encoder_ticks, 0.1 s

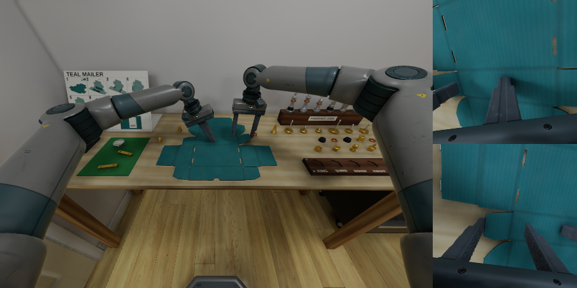R joints 105 25 -104 82 -74 82 -126, 686 -125 46, 0 6 -100, 1 100 6, 76. L joints 90 25 -87 82 103 -72 55, 688 18 16, 1 -41 -91, 1 91 -41, 0. Torso joints 577. Base. Head 0 40. Camera 139 -1 452, 76 0 -65, 0 -100 0
3240,2337,869,2978,1206,2980,618,76,3077,2330,1055,2980,3222,1228,2672,0,577,0,0,2048,2047,2505

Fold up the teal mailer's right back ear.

3226,2353,865,2988,1195,2966,611,75,3071,2328,1050,2976,3219,1229,2671,0,577,0,0,2048,2047,2505
